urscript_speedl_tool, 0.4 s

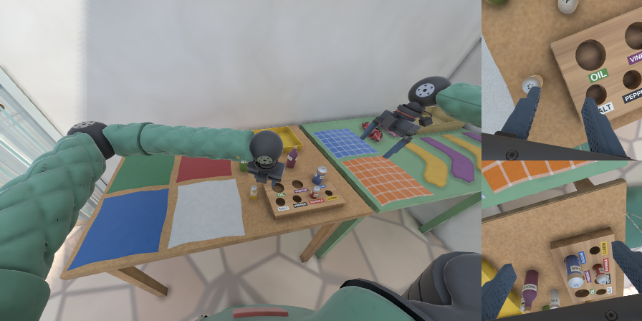R 520 380 500, -29 96 -4, 15 0 -99, 110. L 90 458 387, 12 96 26, 92 -1 -40, 48. Base. Head -12 42. Camera 594, 0 68 74, 100 0 0

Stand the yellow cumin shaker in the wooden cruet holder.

speedl(in_tool([0.001, 0.001, 0.000, 0.00, 0.00, 0.00]), a=5) # right
rq_move(0) # right
speedl(in_tool([-0.040, -0.091, 0.099, 0.00, -0.04, 0.00]), a=5) # left
rq_move(143) # left
set_base([0.000, 0.000, 0.000])
set_head([0.00, 0.00])
